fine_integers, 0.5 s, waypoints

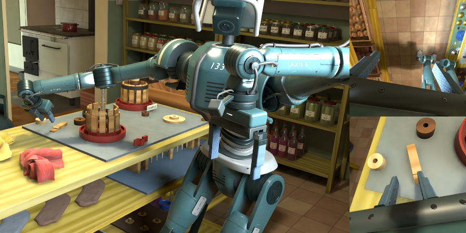R 360 -692 868, -54 -39 -75, -58 81 0, 40. L 410 430 1100, 0 0 -100, 0 -100 0, 110. Base. Camera 1024 998 1446, -60 -75 -29, -79 61 6
36030,-69159,86771,7437,-23196,2840,3966,40969,42971,109968,-31405,-10,1,11000,0,0,0

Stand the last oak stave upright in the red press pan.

34689,-67649,84852,7050,-21814,3191,3966,40961,42969,109965,-31411,-13,0,11000,6,1,-1
